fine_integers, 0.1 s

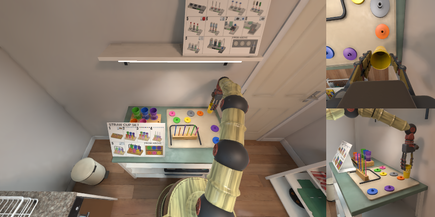R 787 -285 140, 0 0 -100, 100 -4 0, 58. Base. Camera 62 186 916, 66 1 -75, 1 -100 0
78674,-28498,13986,-22702,-21709,12,5798,0,0,0

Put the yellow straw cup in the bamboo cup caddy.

77327,-24564,17856,-22667,-21689,65,5094,10,20,-2
